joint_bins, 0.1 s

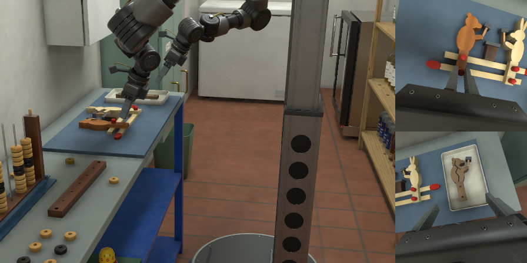R joints -2 36 -42 116 2 -67 50, 408 -240 119, 53 1 -85, 3 -100 0, 110. L joints 47 16 -92 88 -53 -59 143, 455 87 69, 38 0 -93, 3 -100 1, 15. Torso joints 945. Base. Camera -49 1615 606, 16 -92 -35, -98 -17 1

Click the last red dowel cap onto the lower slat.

128 128 128 128 129 128 128 255 128 128 126 127 132 129 126 0 128 128 128 128
